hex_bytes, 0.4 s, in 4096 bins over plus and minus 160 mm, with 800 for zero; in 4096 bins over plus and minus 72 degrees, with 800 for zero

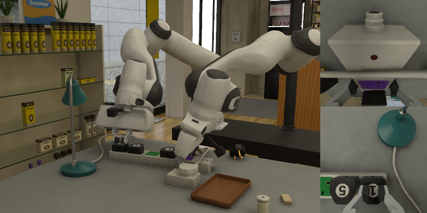R -133 335 1190, -18 88 -44, -93 0 37, 16. L 77 370 1109, -32 94 13, -37 0 -93, 55. Camera 402, 0 18 98, 100 0 0

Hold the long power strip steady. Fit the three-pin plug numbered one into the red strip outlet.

8107FE7CD800800800CCF800800800800800800715
